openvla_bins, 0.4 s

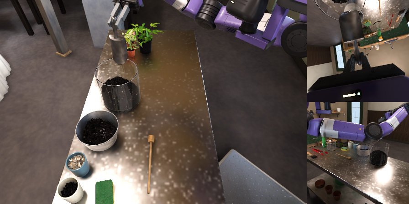R -151 -304 791, -37 90 -24, 92 31 -25, 21. Camera 837, -1 -65 -76

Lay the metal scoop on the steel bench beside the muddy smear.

193 175 115 219 134 102 0
